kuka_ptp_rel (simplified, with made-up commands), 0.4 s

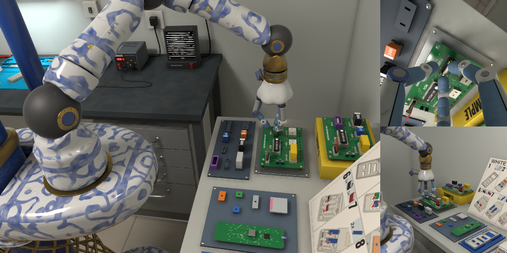R joints -59 56 -47 87 47 57 4, 525 256 43, 1 1 -100, 99 -11 1, 17, tips 0 -17 146, 14 8 147, -14 8 146. Torso joints 521. Base. Camera 446 -527 629, -16 79 -59, 99 12 -11

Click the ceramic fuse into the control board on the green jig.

PTP_REL {A1 -0.01, A2 1.09, A3 -0.20, A4 -0.05, A5 1.20, A6 -0.32, A7 -0.72}
GRIP(21.2)
SET_index({index_x 1.0, index_y 1.4, index_z 0.1})
SET_middle({middle_x -2.5, middle_y 2.0, middle_z 1.0})
